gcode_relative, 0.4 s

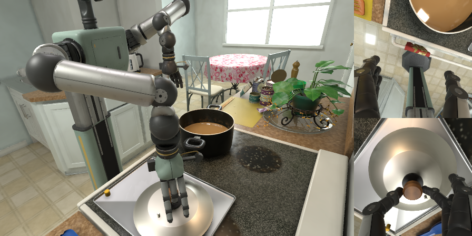R 624 -383 77, 0 0 -100, 62 -79 0, 34, tips 0 -28 144, 23 78 145, 0 24 146, -23 84 143. L 400 93 220, 0 0 -100, 0 -100 0, 126, tips 0 76 145, 23 -74 147, 0 -74 147, -23 -74 147. Base. Camera 850 -762 550, -40 80 -45, 91 42 -6

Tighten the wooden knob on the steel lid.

T1 G91 G1 X0.0 Y0.0 Z0.0 A0.0 B-0.4 C8.1 S32.8
T1 M100 (thumb) 0.0 -10.7 2.5
T1 M100 (middle) 0.0 15.9 4.7
T1 M100 (ring) 0.0 -3.9 3.8
